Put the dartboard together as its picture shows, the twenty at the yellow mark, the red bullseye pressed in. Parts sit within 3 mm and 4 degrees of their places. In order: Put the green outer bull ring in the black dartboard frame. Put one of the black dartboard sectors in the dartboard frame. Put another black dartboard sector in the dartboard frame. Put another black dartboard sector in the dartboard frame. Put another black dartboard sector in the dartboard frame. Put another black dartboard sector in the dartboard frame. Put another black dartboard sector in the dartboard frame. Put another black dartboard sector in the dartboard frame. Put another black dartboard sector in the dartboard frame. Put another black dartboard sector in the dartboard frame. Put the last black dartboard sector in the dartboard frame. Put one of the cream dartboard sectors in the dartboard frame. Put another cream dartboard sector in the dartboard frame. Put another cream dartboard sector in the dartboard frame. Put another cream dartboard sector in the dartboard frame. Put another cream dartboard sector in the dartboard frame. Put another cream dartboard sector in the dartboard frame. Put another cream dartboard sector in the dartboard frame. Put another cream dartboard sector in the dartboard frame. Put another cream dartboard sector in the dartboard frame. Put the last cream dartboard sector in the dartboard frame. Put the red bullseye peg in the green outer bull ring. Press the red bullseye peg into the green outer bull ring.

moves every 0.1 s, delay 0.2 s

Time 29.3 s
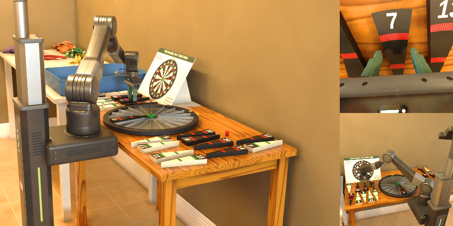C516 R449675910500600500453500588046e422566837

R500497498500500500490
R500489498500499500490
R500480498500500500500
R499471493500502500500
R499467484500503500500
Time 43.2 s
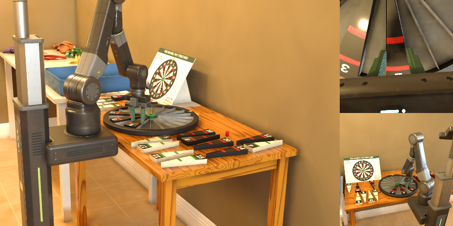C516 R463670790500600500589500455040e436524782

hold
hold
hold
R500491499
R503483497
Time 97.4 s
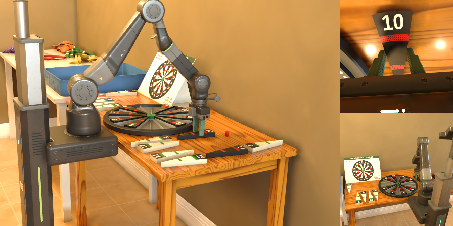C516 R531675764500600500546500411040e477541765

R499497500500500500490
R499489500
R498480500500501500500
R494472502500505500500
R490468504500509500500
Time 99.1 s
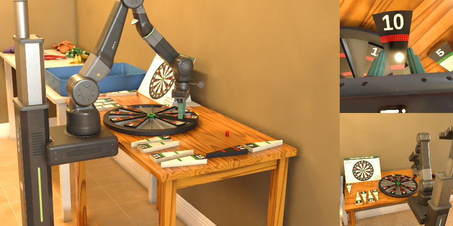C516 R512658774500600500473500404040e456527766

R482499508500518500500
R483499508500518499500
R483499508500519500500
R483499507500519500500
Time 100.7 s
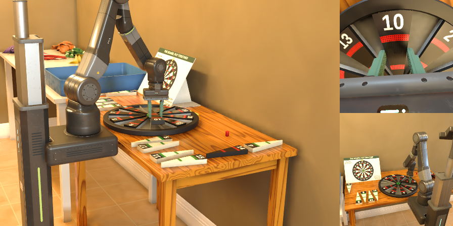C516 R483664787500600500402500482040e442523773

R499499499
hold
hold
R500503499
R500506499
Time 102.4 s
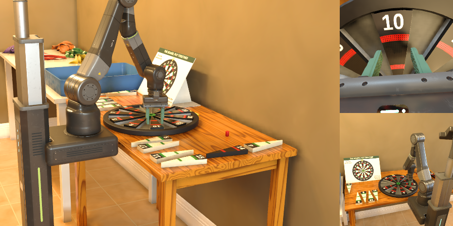C516 R483671787500600500401500484054e448527778

hold
hold
hold
R500500499
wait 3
R500490498
R503482495500501500500
R512481486500506499500
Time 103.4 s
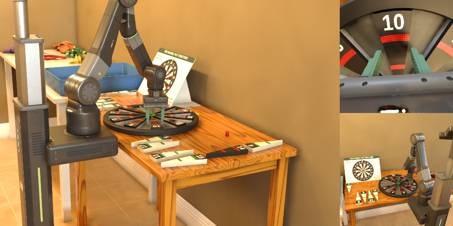C516 R483670787500600500401500483054e448527778

R522485477500511500500
R531491469500515500500
R536496463499517500500
R538498461499518500500
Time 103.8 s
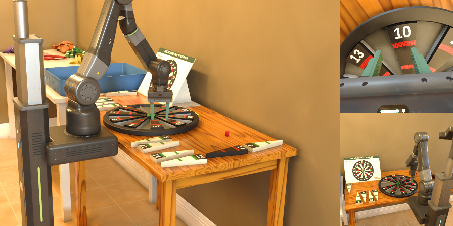C516 R490663780500600501400500495054e445523771

R538499461500519500500
R538500461500518499500
R538500461499518499500
R537500462499519500500
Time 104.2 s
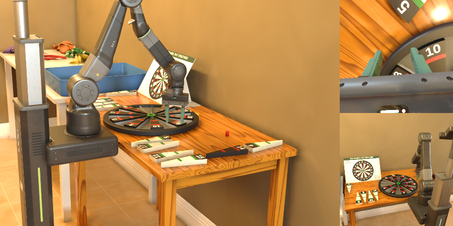C516 R505662765499600501402499520054e455526763

R538500462499518500500
R538500461499518499500
R537500461499518499500
R537500462500518500500
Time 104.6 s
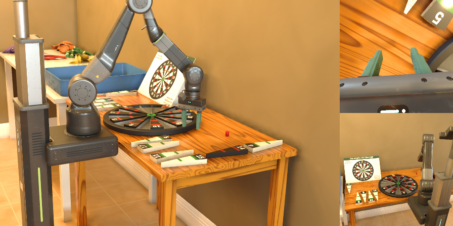C516 R524662745499600500413499549054e466531755

R537499462500518500500
R537499462499518499500
R536500462499518499500
R535503464500517500500
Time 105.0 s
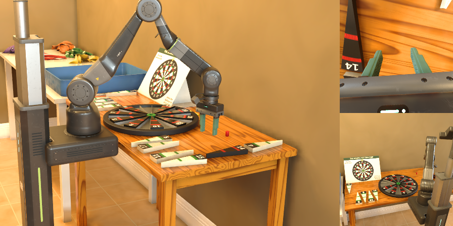C516 R542662728499600501430499572054e476538746

R531506468500516500500
R522511477499511499500
R512514487499506499500
R505510495
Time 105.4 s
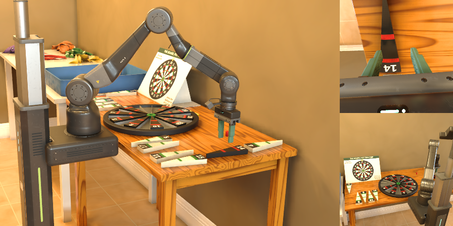C516 R557665713499600501451499587054e487548737

hold
hold
hold
hold
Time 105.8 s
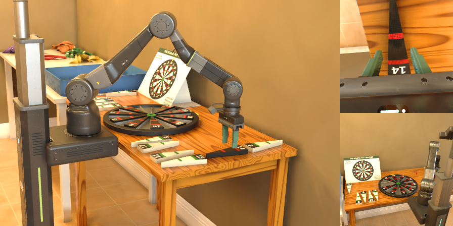C516 R559668711500600500454500589054e490552735

hold
R498499501
R498498501
hold
R499499501
hold
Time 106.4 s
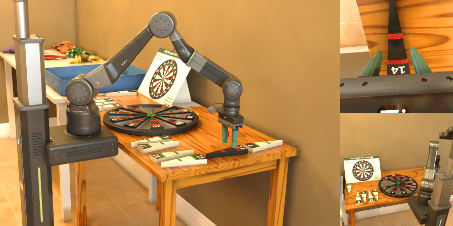C516 R559668711500600500454500589054e490552735

hold
R499504500
R499509500500501500500
R499511500
R499510500
R498508501
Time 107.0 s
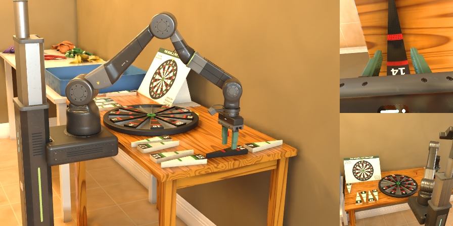C516 R559671711500600500454500589054e491553735

R498505501
hold
R499500500
R499499500500500500477
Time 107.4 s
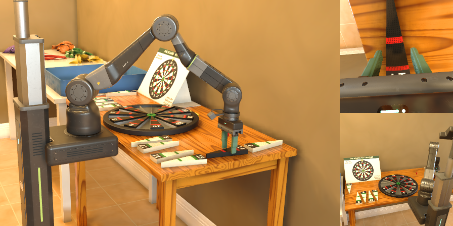C516 R559674711500600500454500589054e493555735

hold
hold
hold
hold
hold
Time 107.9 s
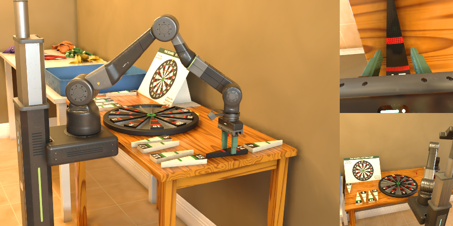C516 R559675711500600500454500589054e493555735

R499498500500500499490
R499490500500500499490
R498480501
R496472506500498500500
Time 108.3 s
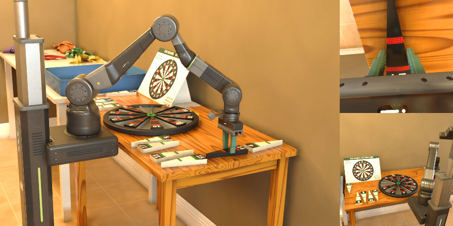C516 R559675711500600500454500589040e493555735

R492467513500497500500
R484472525500494500500
R477480535500491500500
R474489542500489501500
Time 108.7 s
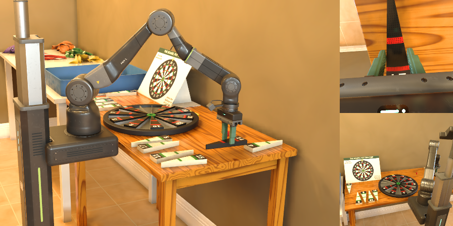C516 R557664714500600500452500588040e487548737

R472495544500489501500
R472498545500489500500
R471499545501489500500
R471499544501488500500
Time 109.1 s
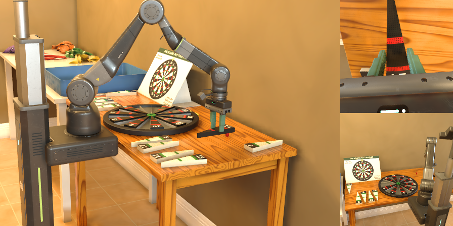C516 R547658731500600500439500579040e478539746

R472499544500488500500
R472499545500489500500
R472499545500489500500
R472498544501489500500
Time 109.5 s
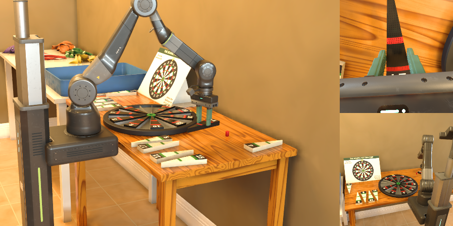C516 R534658751500600500426500567040e469533756

R472499544501489500500
R472499544500488501500
R472499544500488501500
R472499544501489500500
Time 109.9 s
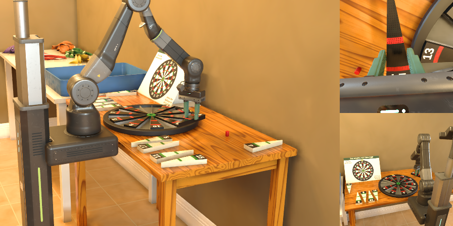C516 R523658768501600500417501555040e461530765

R472499544501489500500
R472499544501489500500
R472499544501489500500
R472499544500489500500
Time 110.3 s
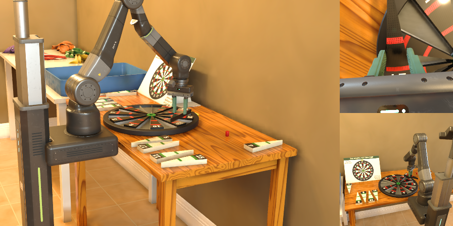C516 R510658791500600500407500537040e453528774

R473499544500489500500
R473499544501488500500
R473499544501488501500
R473499544501489501500
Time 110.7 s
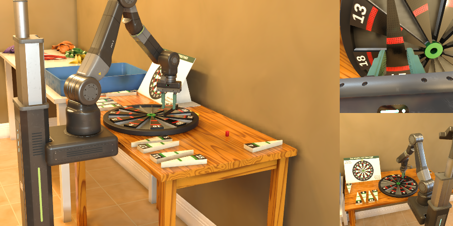C516 R499658808500600499403501523040e446528783

R473499544501489500500
R472500544500489500500
R473501543500489500500
R475505541501489500500
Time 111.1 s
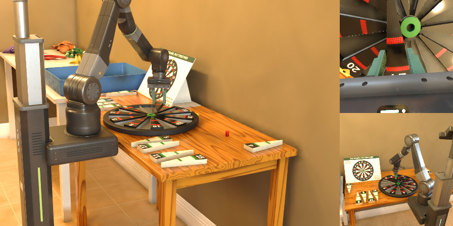C516 R485658830500600500400500502040e439529791

R478509535501491501500
R485514523501494501500
R493517511501497500500
R498511503
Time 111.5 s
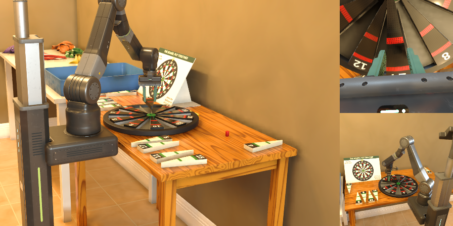C516 R474661849500600500401500487040e434533801

R499503499500500500500
hold
hold
R500499499
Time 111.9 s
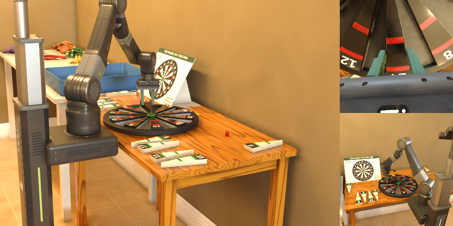C516 R472666852500600500401500484040e434536806

hold
R501499498
R501499497
hold
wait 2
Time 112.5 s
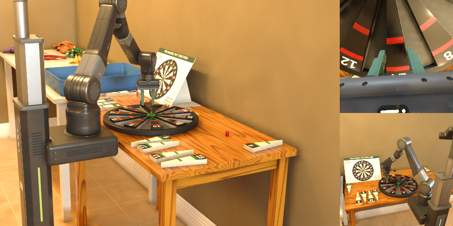C516 R472666851500600500401500484040e435536806

R500502499
R500505499
R499507499
R499507499
R500505499
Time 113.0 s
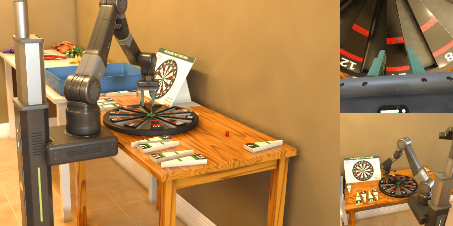C516 R472667851500600500401500484040e435537806

R500503499
hold
R499501499500500500514
hold
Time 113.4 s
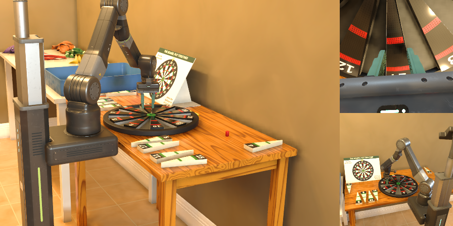C516 R472670851500600500401500484040e436538808

R500499499
hold
hold
hold
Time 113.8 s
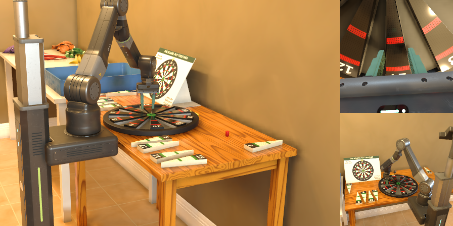C516 R472671851500600500401500484053e436538808

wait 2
R500490498
R501482494501499500500
R503481482501495500500
R507485470500491500500
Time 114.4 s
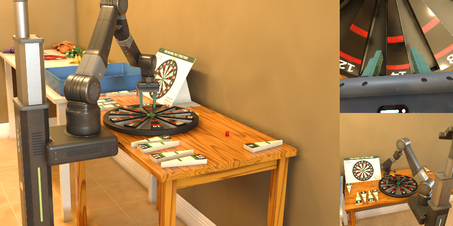C516 R472668851500600500401500484054e435538807

R510490459500487500500
R512495452500485500500
R512498449500484500500
R512499448500484500500
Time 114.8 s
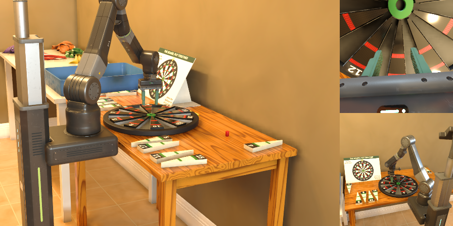C516 R476662837500600501405500468054e435531798

R512499448499484500500
R513499449499484499500
R513499449500484499500
R512500448500484500500
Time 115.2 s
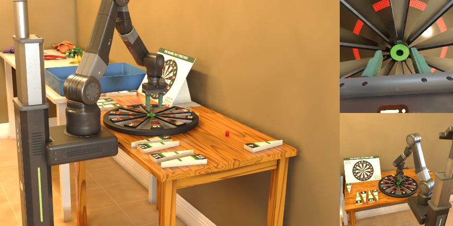C516 R482662814500600500416500446054e439527787

R512500449499484500500
R513499449499484500500
R513499449499484500500
R513500449499484499500
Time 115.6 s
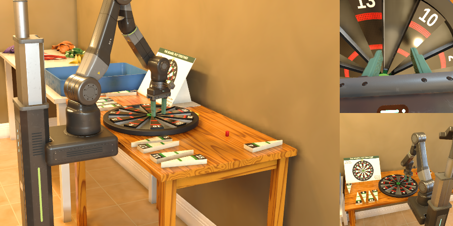C516 R488662791500600501432500427054e443524776

R512500449499484499500
R513499449499484500500
R513500449499484500500
R513500449500485500500
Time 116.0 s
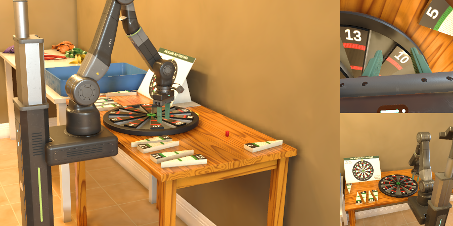C516 R493662769500600501452500412054e447523766

R513499449500485500500
R513499449499484499500
R513500449499484499500
R513500450499484500500
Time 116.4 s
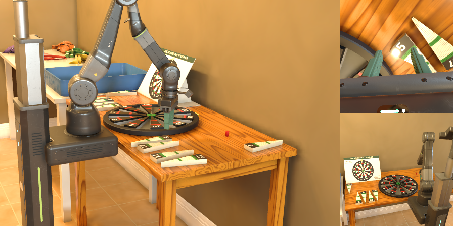C516 R499662746500600501474501403054e452523755

R513500449499484500500
R514500449499484500500
R513500449499484500500
R513499449499484499500
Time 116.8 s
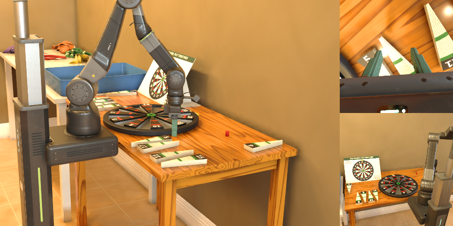C516 R505662723500600501499501400054e458526743

R513499450499484499500
R513500450499484500500
R512504453499485500500
R511507458499487500500
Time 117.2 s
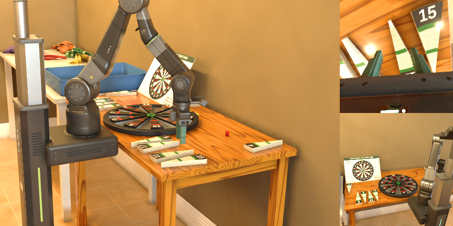C516 R511662701500600501524501403054e462529732

R508512470499490500500
R504514483499494500500
R501509494
R499503499
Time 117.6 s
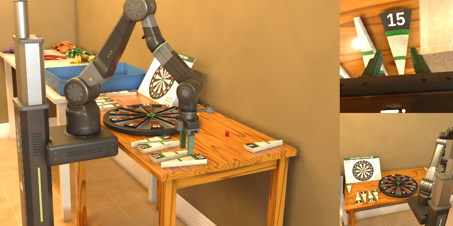C516 R515667685500600501541501409054e469535721

hold
hold
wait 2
R499499502
hold
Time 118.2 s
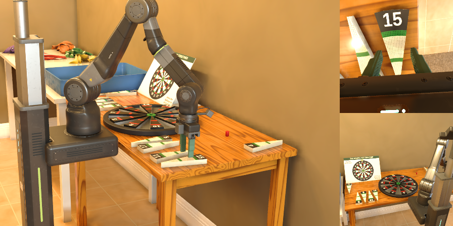C516 R515668684500600500542500409054e470537720

hold
R499499501
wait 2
R499504501
R499509501
R499511500
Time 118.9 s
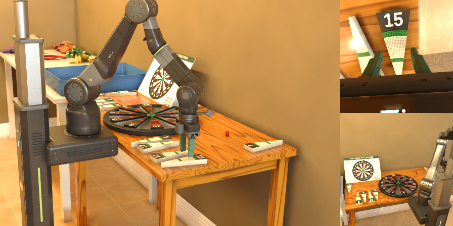C516 R515668684500600500542500409054e470537720

R499511500
R499508501
R499505501
hold
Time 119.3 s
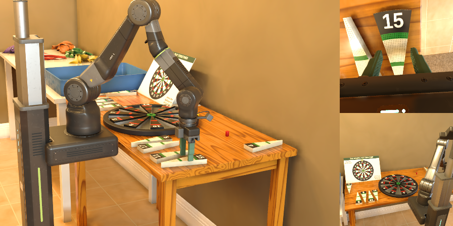C516 R515673684500600500542500409054e473539719

hold
R499499500500500499478
hold
R499499501500500500500
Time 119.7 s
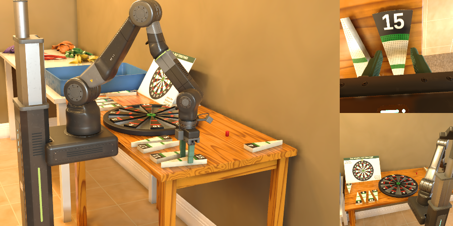C516 R515674684500600500542500409054e474540719

hold
hold
hold
R499498500500500500490
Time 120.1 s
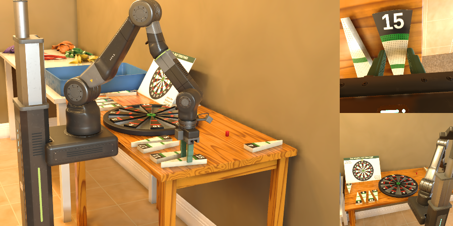C516 R515674684500600500542500409040e474540719

R499490500500500500490
R499480501500501500500
R497471507500504500500
R494468514500508500500
R490474522500513500500
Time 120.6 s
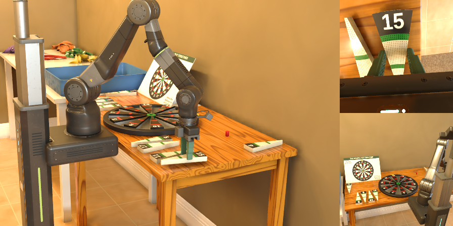C516 R515670684500600500541500409040e471538720

R487483529500517500500
R486491532500518500500
R487495532500518500500
R487497531500519500500
